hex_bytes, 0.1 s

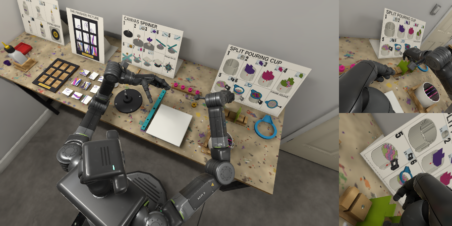R 291 799 476, 37 93 -9, 41 -7 91, 25, tips 15 19 124, 15 75 126, 6 43 74, -10 40 66, -21 39 60. L -57 635 441, 62 46 -64, -66 -13 -74, 96, tips 15 12 123, 21 -106 124, 4 -106 125, -13 -107 122, -28 -104 102. Camera 899, -2 88 47, 100 2 0

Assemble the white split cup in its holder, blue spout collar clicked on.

800800800800800800D1E8008108008007F3800800800800800800800800800800800800800800800800000800800800800800800800800800800800800800800800
